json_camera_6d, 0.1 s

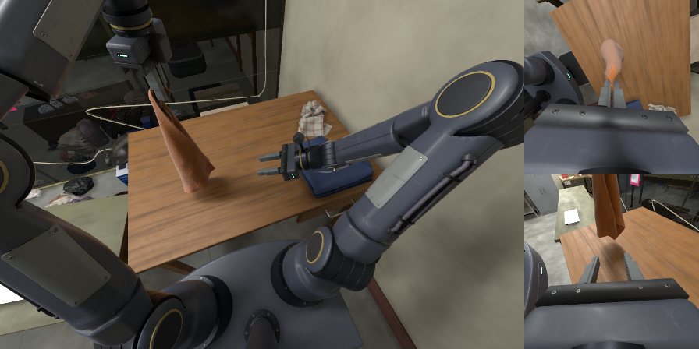R 0 -29 638, -92 12 38, 11 -84 54, 45. L -221 -181 427, -5 53 85, 13 -84 53, 3. Base. Head -17 57. Camera 1505, 0 -54 -84
{"right": {"position": [0.000, -0.029, 0.638], "rotation": [-0.382, -0.533, -0.755, 0.108, -0.837, 0.537], "gripper": 0.045}, "left": {"position": [-0.221, -0.181, 0.427], "rotation": [-0.990, -0.137, 0.024, 0.129, -0.837, 0.532], "gripper": 0.003}, "base": [0.000, 0.000, 0.000], "head": [-0.300, 1.001]}

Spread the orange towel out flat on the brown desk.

{"right": {"position": [-0.025, -0.028, 0.652], "rotation": [-0.337, -0.523, -0.783, 0.060, -0.842, 0.536], "gripper": 0.049}, "left": {"position": [-0.221, -0.181, 0.427], "rotation": [-0.990, -0.136, 0.023, 0.127, -0.837, 0.533], "gripper": 0.000}, "base": [0.000, 0.000, 0.000], "head": [-0.300, 1.001]}
